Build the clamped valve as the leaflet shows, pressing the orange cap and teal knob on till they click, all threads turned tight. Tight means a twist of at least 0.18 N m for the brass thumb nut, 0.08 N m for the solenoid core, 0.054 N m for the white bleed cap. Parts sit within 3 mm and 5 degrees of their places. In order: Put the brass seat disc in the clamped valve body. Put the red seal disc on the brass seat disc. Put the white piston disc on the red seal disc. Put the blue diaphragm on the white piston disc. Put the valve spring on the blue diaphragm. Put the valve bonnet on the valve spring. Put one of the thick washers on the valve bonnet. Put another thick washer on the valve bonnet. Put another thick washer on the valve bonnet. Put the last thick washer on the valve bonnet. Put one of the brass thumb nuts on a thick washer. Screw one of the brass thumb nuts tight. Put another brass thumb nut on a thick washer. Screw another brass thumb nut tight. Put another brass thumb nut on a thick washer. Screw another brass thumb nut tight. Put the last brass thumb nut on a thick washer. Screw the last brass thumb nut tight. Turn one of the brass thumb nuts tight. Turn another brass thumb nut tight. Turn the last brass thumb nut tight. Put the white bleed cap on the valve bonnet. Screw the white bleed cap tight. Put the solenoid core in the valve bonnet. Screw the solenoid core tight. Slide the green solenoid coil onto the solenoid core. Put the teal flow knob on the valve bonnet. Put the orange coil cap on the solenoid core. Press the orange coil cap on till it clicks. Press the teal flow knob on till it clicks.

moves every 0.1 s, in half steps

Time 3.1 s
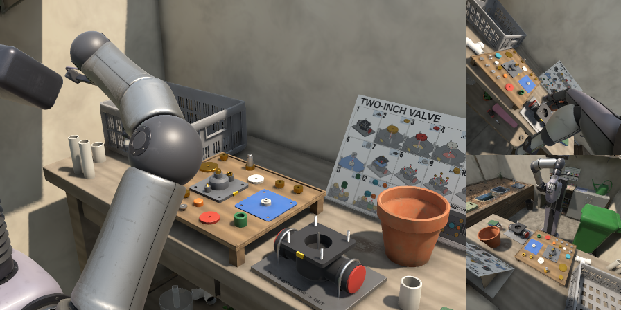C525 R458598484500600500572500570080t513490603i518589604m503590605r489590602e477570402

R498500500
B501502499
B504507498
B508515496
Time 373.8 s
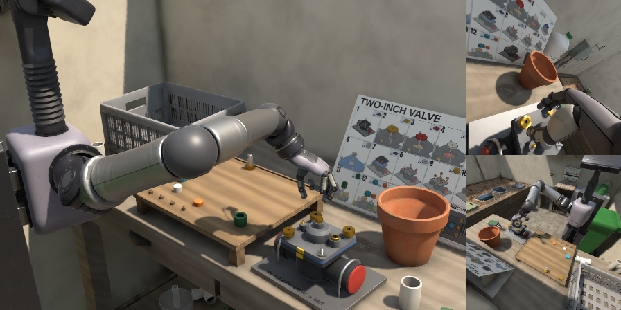C525 R539649516500600500596500473032t512517605i520562605m505562605r492534555e479594457

R452464603500454500500
R445482615500450500500
R443494619500448500500
R443498619500446500500
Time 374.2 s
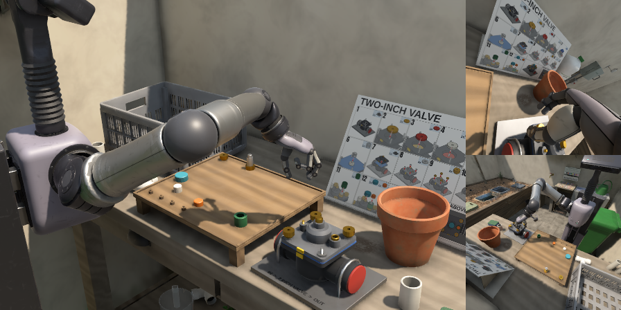C525 R532645532500600499600500497032t512517605i520562605m505562605r492534555e479590463

R443500621500446500500e515490551
R443500621500446500500
R443500621502446500500
R443498621502446500500
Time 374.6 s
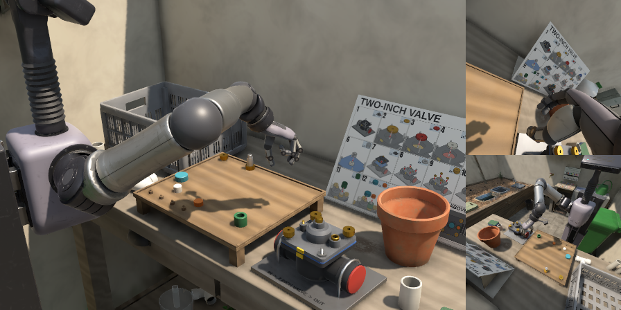C525 R523645551500600499597500526032t512517605i520562605m505562605r492534555e481588472

R441500621502446500500
R441500619500446500500
R443500619500448500500
R443498621500448500500
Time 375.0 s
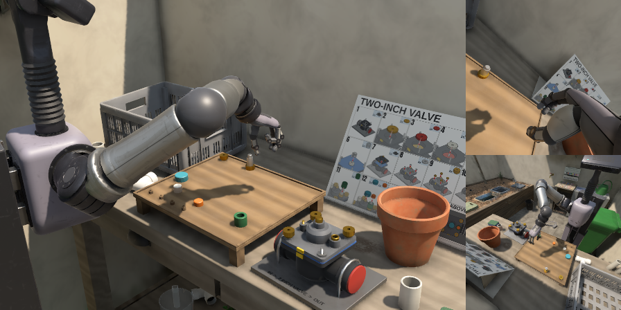C525 R514645569500600499585500552032t512517605i520562605m505562605r492534555e483587483

R443500621500446500500
R441500621502446500500
R441500621502446500500
R441498619502446500500
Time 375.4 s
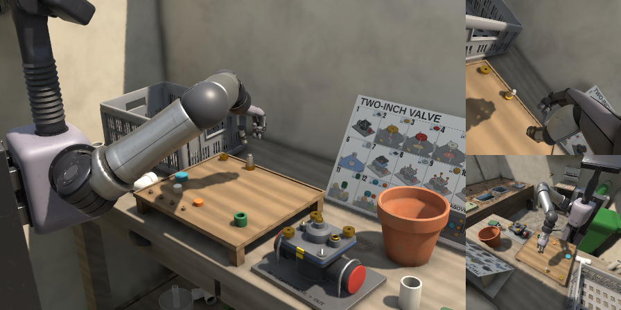C525 R506645587500600499567500574032t512517605i520562605m505562605r492534555e484589496

R443498619500448500500
R445500615500448500500
R447500611500452500500
R450502603502454500500
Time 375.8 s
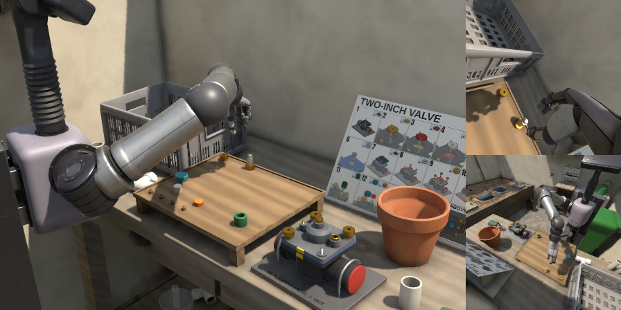C525 R497645605500600499544501590032t512517605i520562605m505562605r492534555e483594510

R452504597502456500500
R457516586502460500500
R461532576500466500500
R470550558500474500500
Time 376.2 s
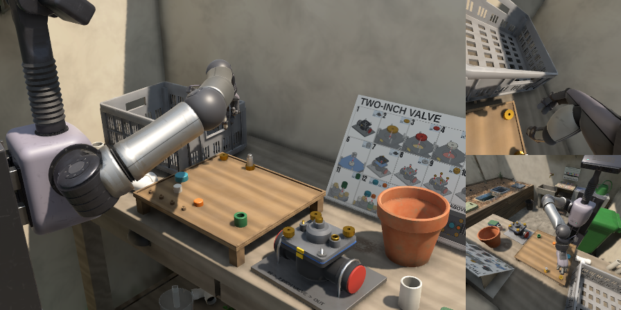C525 R490647619500600499523501597032t512517605i520562605m505562605r492534555e481601522

R480562537
R489566519502490500500
R496562508
R498554502
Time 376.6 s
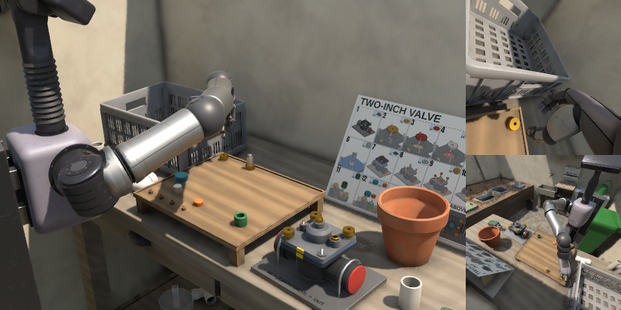C525 R488657624500600500515500599032t512517605i520562605m505562605r492534555e481608527

R498546500500500500500
R496536500
R498526500
R498518500
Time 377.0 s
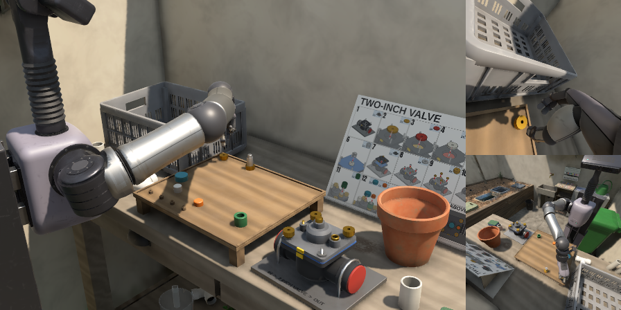C525 R488664624500600500515500599032t512517605i520562605m505562605r492534555e481610528

hold
hold
hold
hold
hold
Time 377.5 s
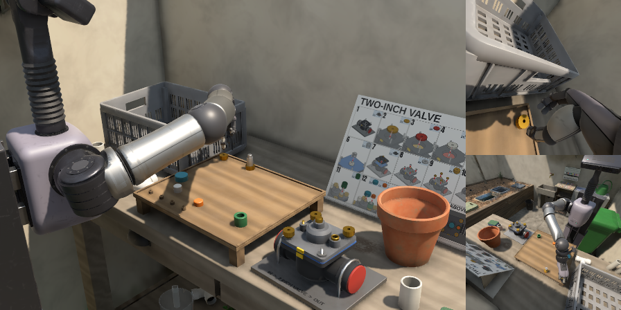C525 R488665624500600500515500599032t512517605i520562605m505562605r492534555e481611528

hold
hold
R496498498
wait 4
R496508500
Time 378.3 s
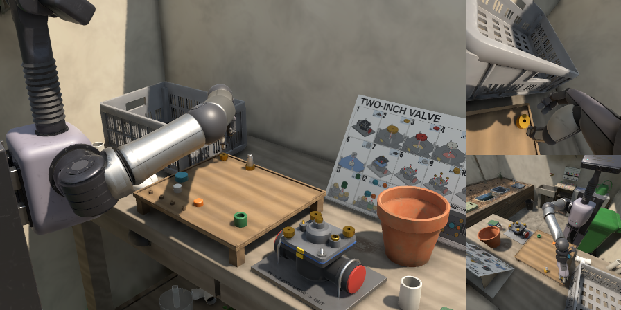C525 R488665624500600500515500599032t512517605i520562605m505562605r492534555e482611527

R494520498
R492530498
R492532498
R494530498
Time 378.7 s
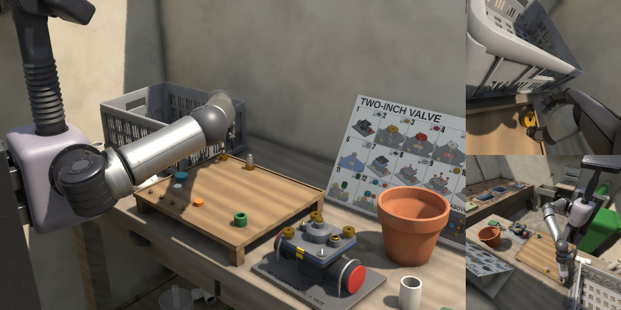C525 R487669624500600500515500599032t512517605i520562605m505562605r492534555e482612527

R494528498
R496524500
R496520500
R498514500
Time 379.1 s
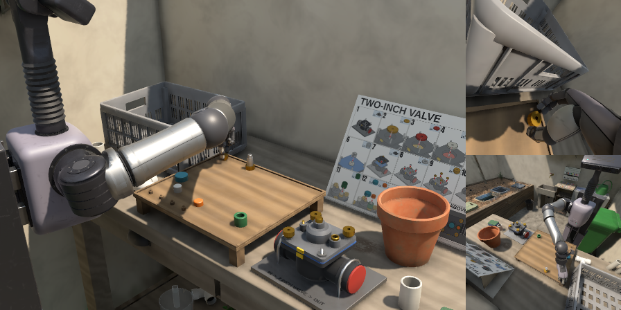C525 R487673624500600499515500599032t512517605i520562605m505562605r492534555e482614528

R498510500
hold
hold
R498500500
Rt500505500i500497500m500496500
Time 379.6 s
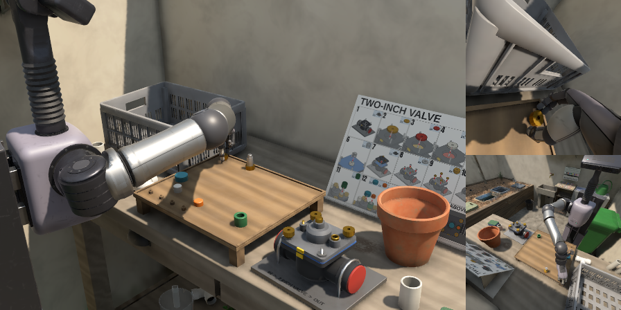C525 R487675624500600500515500599032t512517605i520561605m505562605r492534555e482614528

Rt500506500i500496500m500495500
Rt500506500i500496500m500495500
Rt500505500i500496500m500495500
Rt500505500i500496500m500495500
Rt500500499i500496500m500500499
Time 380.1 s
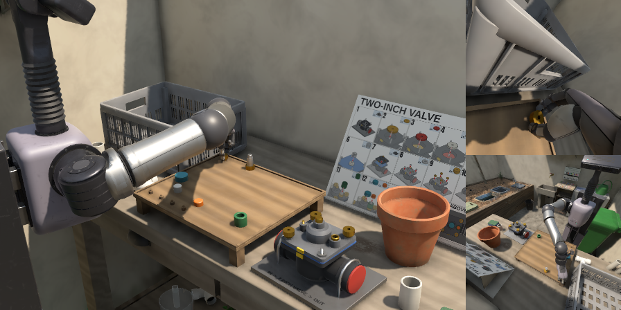C525 R487675624500600500515500599021t513523605i520556605m505556606r492534555e482615528

Rt500505499i500499500m500499499
Rt501511497i499498499m500496498r500500499
Rt501515496i499496498m500494498r500500497
Rt501511497i499496499m500495499
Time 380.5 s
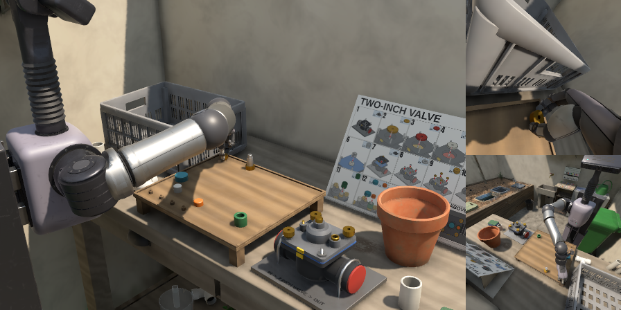C525 R487675624500600500515500599019t513524604i520556605m505556605r492534554e482615528

Ri499495499
Rm500494498r500500498
Rr500500498
Rr500500498
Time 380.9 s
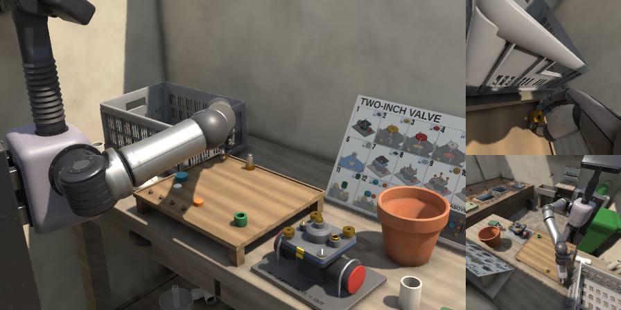C525 R487675624500600500515500599019t513524604i520556605m505556605r492534551e482615528

Rr500500498
Rt501511497r500500498
Ri499494499r500501498
Rm499494498
Rt501512497r500501499
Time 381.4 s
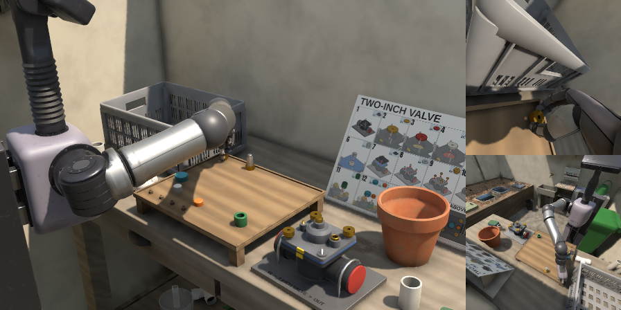C525 R487675624500600500515500599019t512524604i520556605m505556605r492534548e482615528

Rm500493498
R498492500i500494498r500501499
R498486500t501513496
R498478500
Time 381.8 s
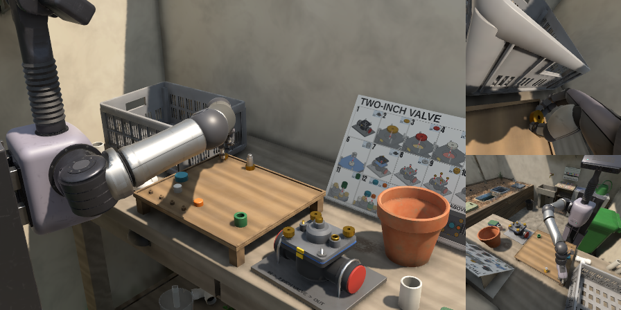C525 R487674624500600500515500599019t512524604i520556605m506556605r492535547e482614528

R498470498
R496460498t501514496
R496448498
R498430500
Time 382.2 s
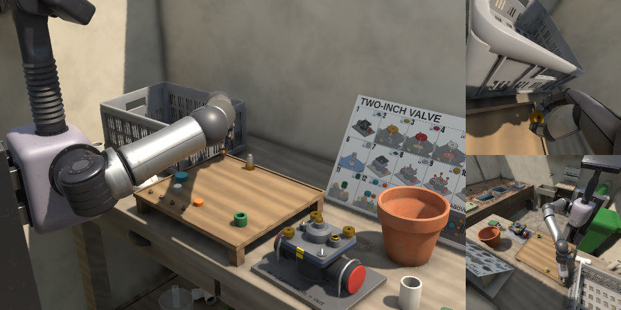C525 R487669624500600500515500599019t512525604i520556605m506556605r492536547e482612527

R498412498
R501390488500504500500
R508378472500508500500e496438468
R520392437500518500500e506428436
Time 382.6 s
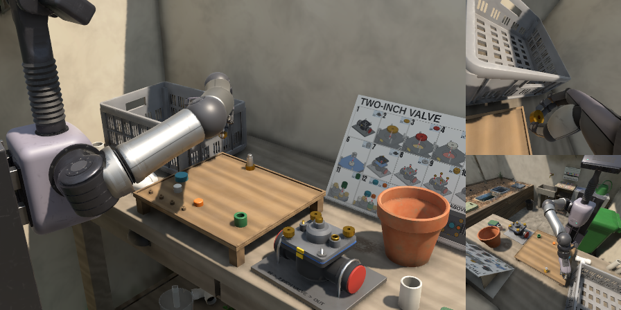C525 R487654622500600500517500599019t512525604i520556605m506556605r492536547e481605525

R532420404500526500500
R542454376500534500500
R546478361500540500500
R549492357500542500500
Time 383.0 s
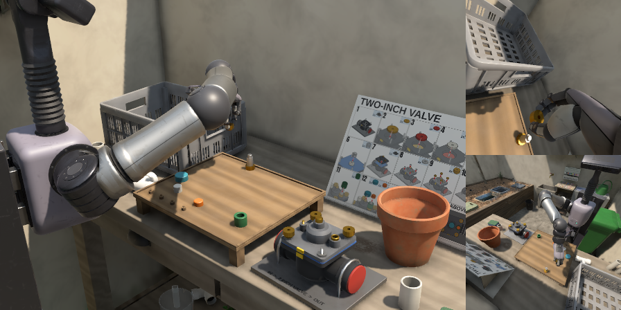C525 R493644606500600500532500595019t512525604i520556605m506556605r492536547e484595509

R547496355500542500500
R547498357500542500500
R547498357500542500500
R549500357500542500500t502513496i499493498r499501500
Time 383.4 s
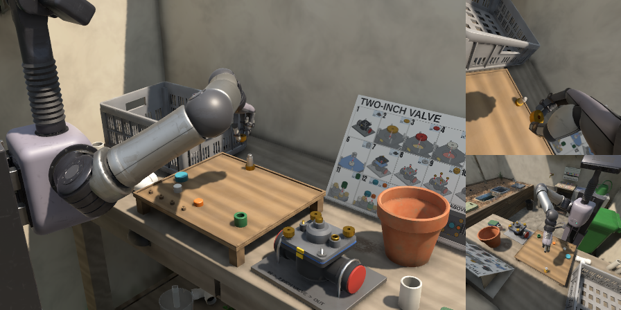C525 R502644584500600501553499585019t512525604i520556605m506556605r492536547e485591489

R549500357500542500500
R549500357498542500500
R549498357498542502500
R549498357498542502500
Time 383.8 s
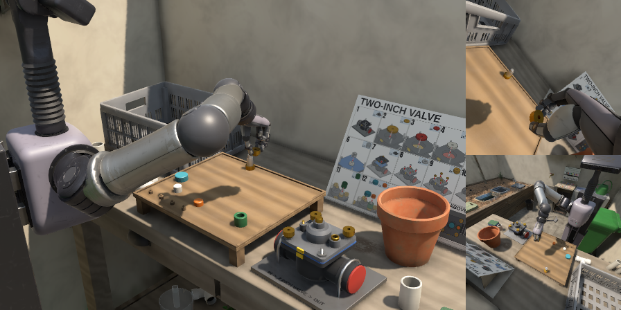C525 R509644564501600501569499573018t513524604i521556605m506556605r491537547e483593470

R549498357500540500500
R549500357500540500500
R549500357500542500500
R549500357498542500500
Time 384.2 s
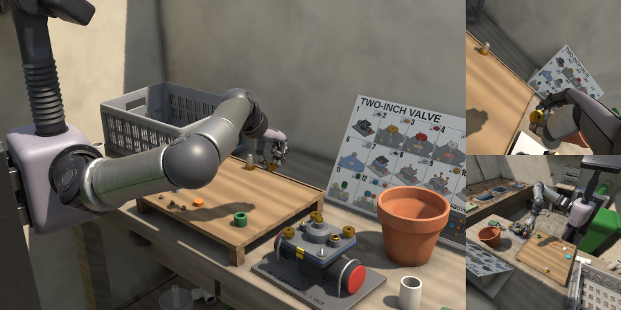C525 R518644539500600501584499554018t513524604i521556605m506556605r491537547e478600453

R549498359498542500500
R549498359498542500500
R548500361498542500500
R548500365498540500500
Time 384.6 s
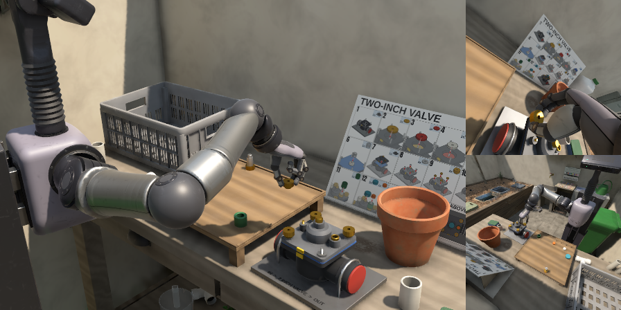C525 R526644517500600501594499533018t513524604i521556605m506556605r491537547e473611440

R546500371498538500500
R543498380498534500500
R539500388498532500500
R534504398500530500500
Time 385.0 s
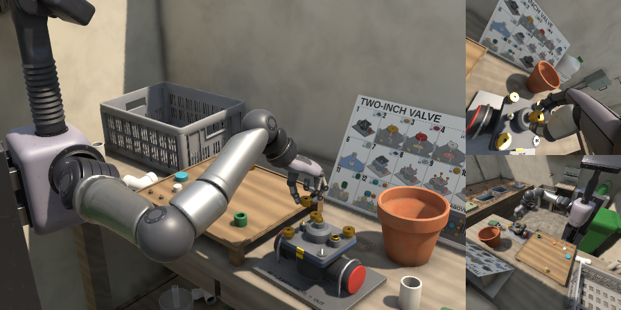C525 R534644497500600501599500515018t513524604i521556605m506556605r491537547e468621434

R531512410500528500500
R527524425500524500500
R520538441498518500500
R512546463e485528489
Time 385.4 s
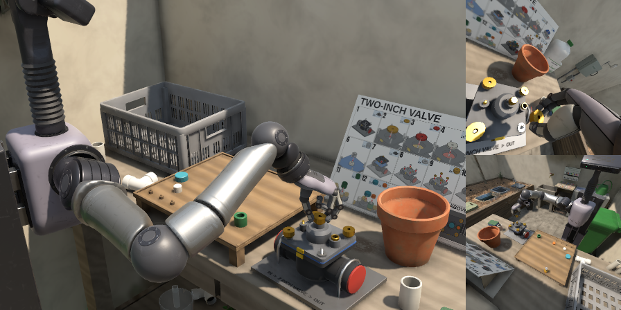C525 R538647485500600501600500501018t513524604i521556605m506556605r491537547e466629432

R505550480498506500500
R502546494
R500540500
R500530502
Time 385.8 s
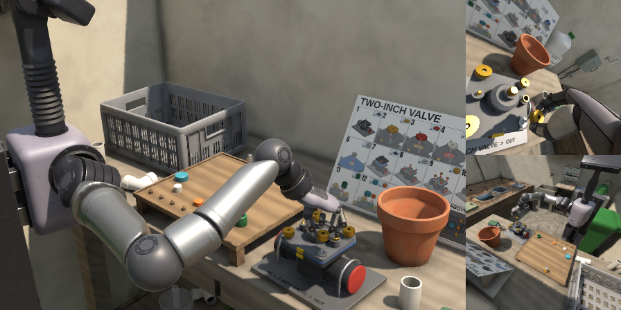C525 R539655482500600500600500499018t513524604i521556605m506556605r491537547e464631431

R498522502
hold
R498506502
hold
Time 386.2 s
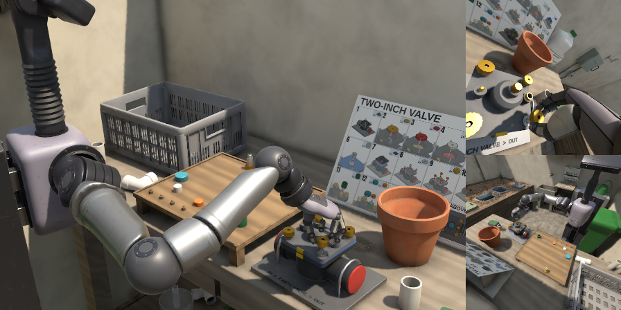C525 R539658482500600500600500499018t513524604i521556605m506556605r491537547e463633431

hold
hold
hold
Rt503513496i498493498m499492497
R500498504
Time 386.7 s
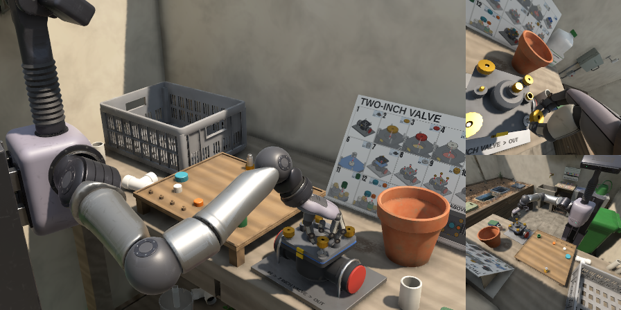C525 R539658482500600500600500499018t514524604i520556605m505555605r491537547e463633431

hold
hold
hold
Rt500514496m500494498
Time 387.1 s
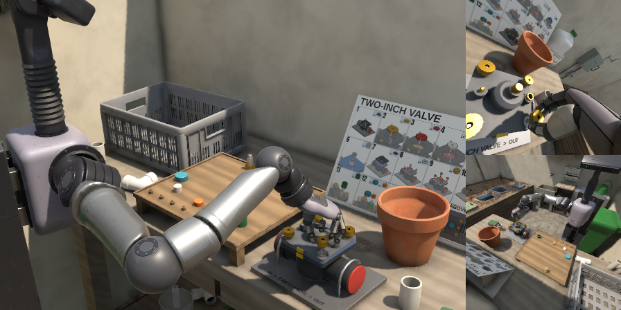C525 R539658482500600500600500499018t515524605i520556605m505555605r491537547e463632431

hold
hold
R498500502
R498502502t499513496
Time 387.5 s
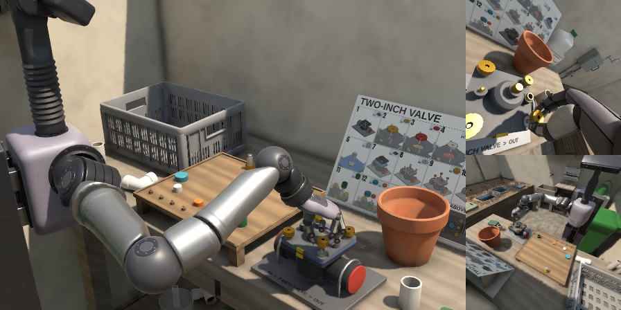C525 R539658482500600500600500499018t514524604i520556605m505555605r491537547e463632431

R496504502
R498506502
R498508502
R498510502
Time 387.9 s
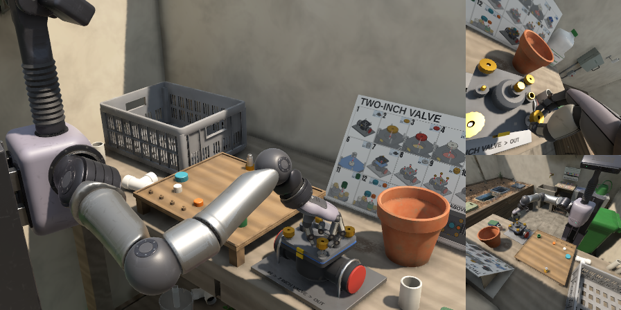C525 R539659482500600500600500499018t513524604i520556605m505555605r491537547e463633431

R498510502
R498510500
R498510500
R500510500
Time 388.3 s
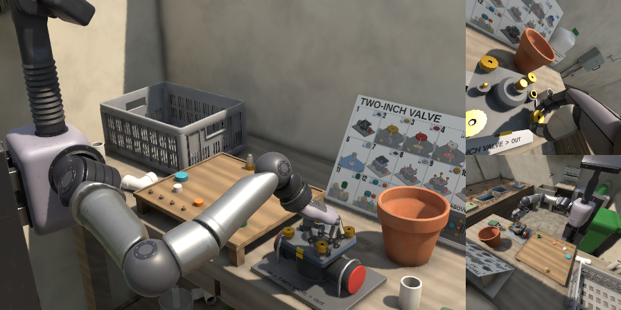C525 R539661482500600500600500499018t513524604i520556605m505555605r491537547e463633430

R500508502
R500506502
hold
hold
R498502502500502500500t500516495m500493497
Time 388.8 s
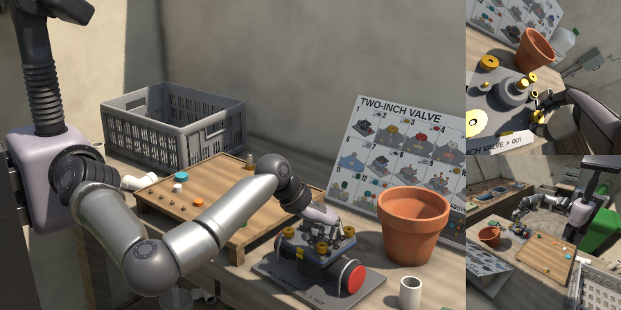C525 R539662482501600500600499499018t513524604i520555605m505555605r491537547e463634430

R498502502500510500500t500519494i499492498m500492497
R498504502500544502500i499491498
R498504502500582502500
R500504502500614502500i499491497m500491496
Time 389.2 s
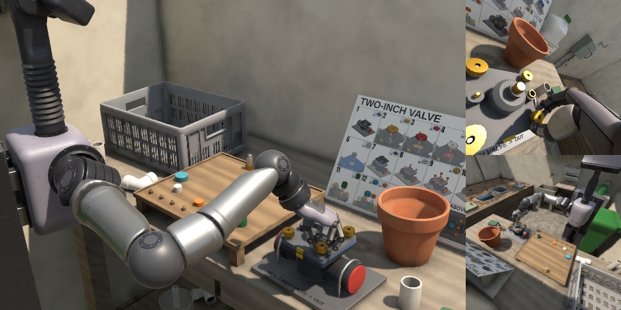C525 R539662482500600501597500475018t511525604i520555605m505555605r491537547e465630431

R500504502500632500500
R500504500500640500500
R498502500498644500500
R498502500498644500500t504519494
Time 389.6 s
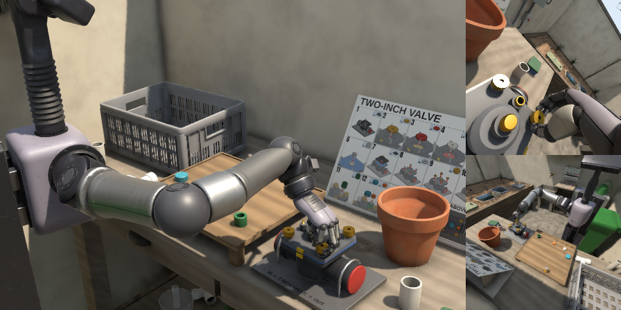C525 R539662482500600501555501417018t510524604i520554604m505555604r491537547e475614442

R498504502498638500500t503514496i499494499m500493498e560436604
R498502502498604500500t501505499i500498500m500498500
R498502502498558500500t500499500i500501500m500501500e521464551
R498502502498488500500t500498500i500502500m500502500
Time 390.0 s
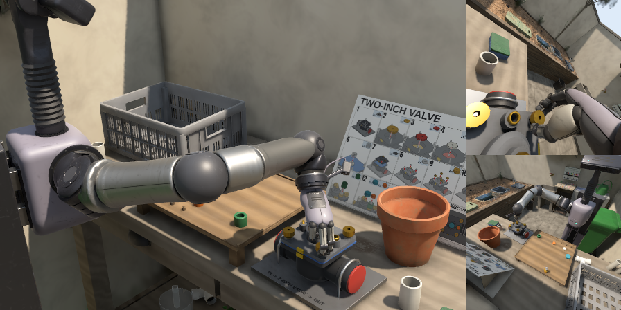C525 R539662482500600500507500400021t510522605i520555605m505556605r491537547e483606455

R496502500500426500500t500497500i500503500m500503500
R496498500500384500500
R494498502500364500500i500501500
R496498502500358498500i500499500m500499500
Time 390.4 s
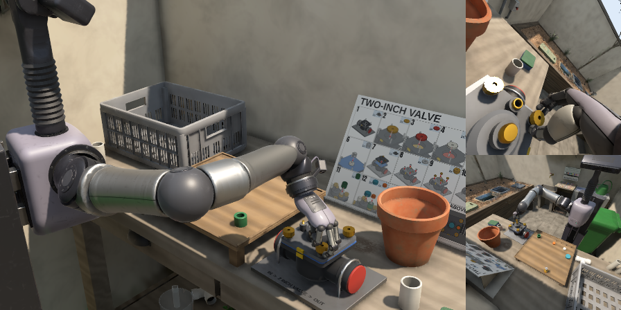C525 R539662482499600501560501420026t510520605i520558605m505559605r491537547e477609445

R498498504498358498500
R498498506498358496500t501499500i499500500m500499500r500499502e426648423
R498498504498366496500t502505500i499497500m500497500r501497508
R498498500498402496500i500501500m500496500
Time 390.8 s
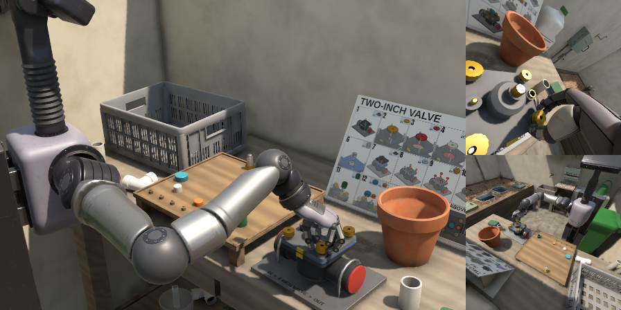C525 R539662483499600501598501481022t512522605i520557605m505557605r491534552e466629432

R498498498498452496500t502504499i500499500m500499500
R498498500498518498500t501508498i500497499m500497499r500500501
R500498502500574500500t500516495i499493498m500494497r500500498
R500498504500612502500t500518494i499491498m500492497
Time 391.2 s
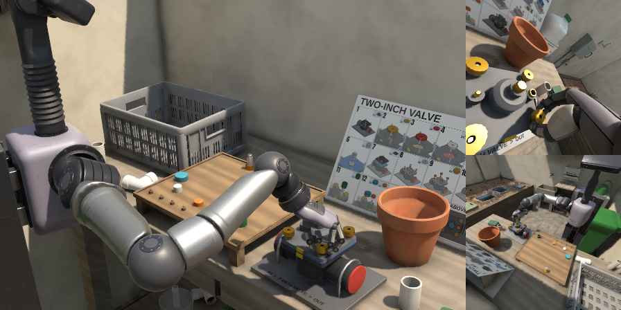C525 R539662482500600501597500474019t512525604i520556605m506556605r492534554e465632431

R500498502500632502500t501518494i499490498m499491496r500500497
R500498502498638500500t503517494m499490497
R500498500498642500500r500500498
R500498500498642498500t503518494m500491497r500500498
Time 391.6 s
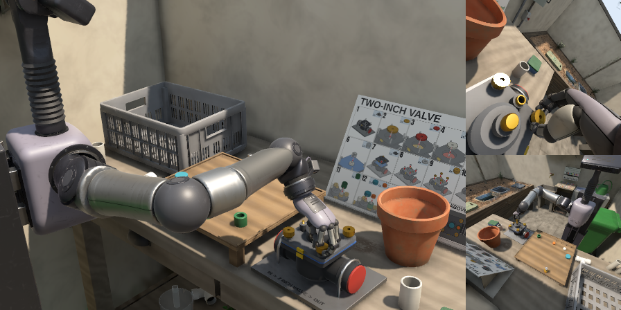C525 R539662482499600501555501416018t512524604i521555605m505555605r492534551e475612442

R498498502498636498500t502514496i498494498m500494498
R498498504498602498500t500505499i499498500m500498500r500500501
R498498504500556500500t499500500i500501500m500501500e521476547
R498498502500486500500t500498500i501502500m500503500
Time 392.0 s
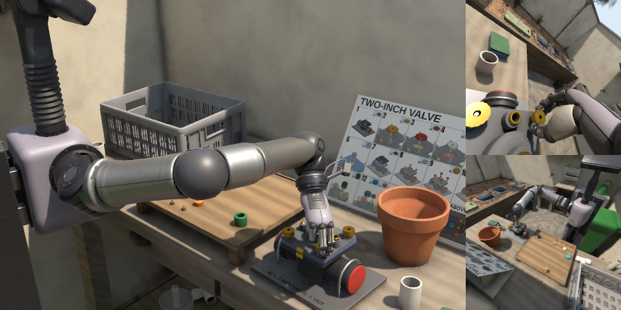C525 R539662482500600500507500400020t511523604i520556605m505556605r492534551e483605456

R496498500500424500500t501498500i500503500m500503500
R496498500500382498500m500502500
R496498500500364498500
R496498502500358498500i500501500
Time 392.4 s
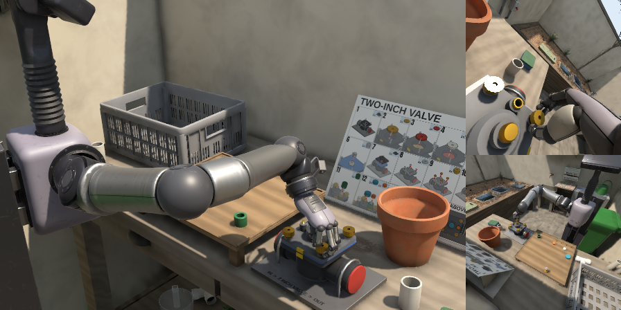C525 R539662482500600501560501420025t512521604i520558605m505559605r492534552e477608446

R498498506500358498500
R498498506498358498500e430658426
R500498504498366496500t501504500i500496500m500496500r500500504e433642448
R500496500496402496500t501504500i500495500m500495500
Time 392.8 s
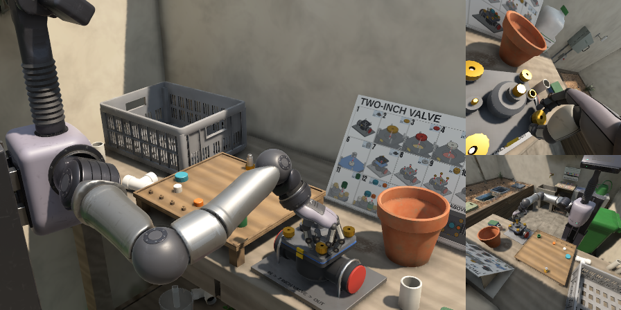C525 R539662483499600501598501481022t512523604i520557605m505558605r492533554e466629432

R500496496498452496500i499495500m501500500
R498498500498518498500t500504499i499499499m500499499
R498500502500574500500t499511497i499497499m500496498r500500498
R498500502500612502500t499509498i499498499m499496499
